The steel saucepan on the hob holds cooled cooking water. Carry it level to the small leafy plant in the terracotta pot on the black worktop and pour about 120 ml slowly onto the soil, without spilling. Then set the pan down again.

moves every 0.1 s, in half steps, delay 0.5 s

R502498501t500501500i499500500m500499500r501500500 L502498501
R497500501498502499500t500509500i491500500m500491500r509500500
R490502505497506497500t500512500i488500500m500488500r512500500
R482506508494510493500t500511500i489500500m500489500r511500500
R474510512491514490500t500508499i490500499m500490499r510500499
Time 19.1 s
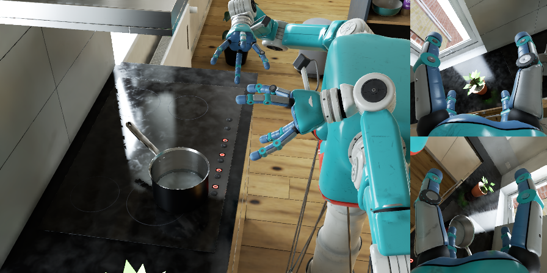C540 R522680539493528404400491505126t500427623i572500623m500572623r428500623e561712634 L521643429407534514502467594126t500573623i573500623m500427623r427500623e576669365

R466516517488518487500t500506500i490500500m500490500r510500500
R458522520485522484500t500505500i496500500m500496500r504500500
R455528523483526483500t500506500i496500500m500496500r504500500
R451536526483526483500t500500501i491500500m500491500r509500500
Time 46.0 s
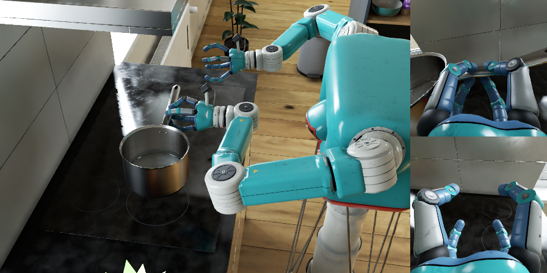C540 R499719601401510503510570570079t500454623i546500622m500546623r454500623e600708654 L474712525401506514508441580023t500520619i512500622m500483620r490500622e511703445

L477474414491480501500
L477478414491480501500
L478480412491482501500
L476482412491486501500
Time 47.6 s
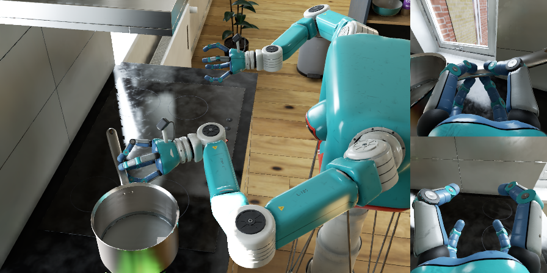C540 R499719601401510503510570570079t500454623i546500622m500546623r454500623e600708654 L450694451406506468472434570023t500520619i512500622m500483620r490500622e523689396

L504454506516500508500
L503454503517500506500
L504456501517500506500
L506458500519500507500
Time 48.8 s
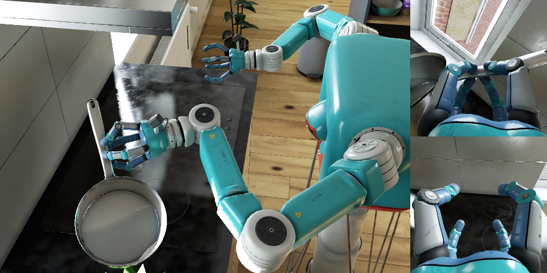C540 R499719601401510503510570570079t500454623i546500622m500546623r454500623e600708654 L447670442405507470485404524023t500520619i512500622m500483620r490500622e526684392

L506486496501500503500
hold
hold
hold
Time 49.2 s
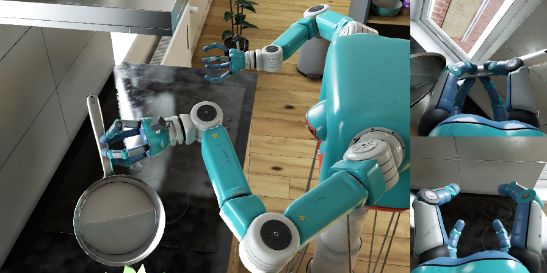C540 R499719601401510503510570570079t500454623i546500622m500546623r454500623e600708654 L448667440404507472490401511023t500519619i512500622m500483620r490500622e527684390

hold
L506492500498500499500
L508492501
L508492501
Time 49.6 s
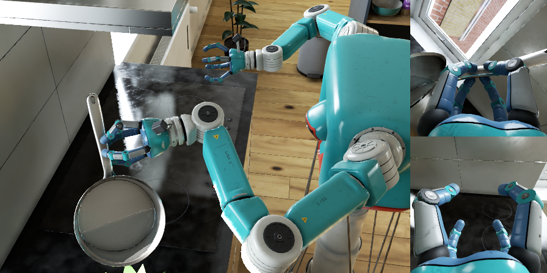C540 R499719601401510503510570570079t500454623i546500622m500546623r454500623e600708654 L448666439404506472491401508023t500519619i512500622m500483620r490500622e528684390

hold
hold
hold
hold
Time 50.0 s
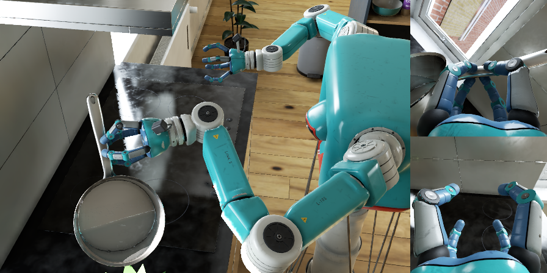C540 R499719601401510503510570570079t500454623i546500622m500546623r454500623e600708654 L449666439404507472491401507023t500519619i512500622m500483620r490500622e528684390

hold
hold
hold
hold
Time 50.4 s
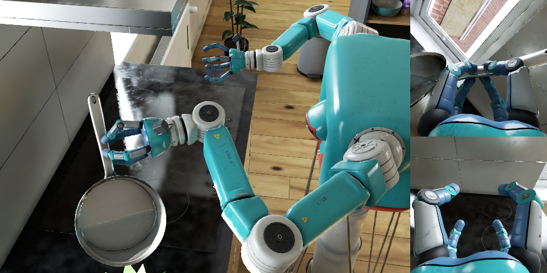C540 R499719601401510503510570570079t500454623i546500622m500546623r454500623e600708654 L449666439404507472491401507023t500519619i512500622m500483620r490500622e528684390

hold
hold
hold
hold
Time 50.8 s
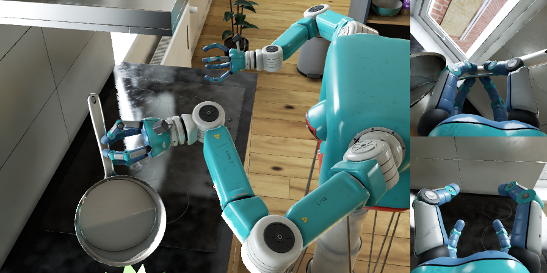C540 R499719601401510503510570570079t500454623i546500622m500546623r454500623e600708654 L449666439404507472491401507023t500519619i512500622m500483620r490500622e528684390

hold
hold
hold
hold
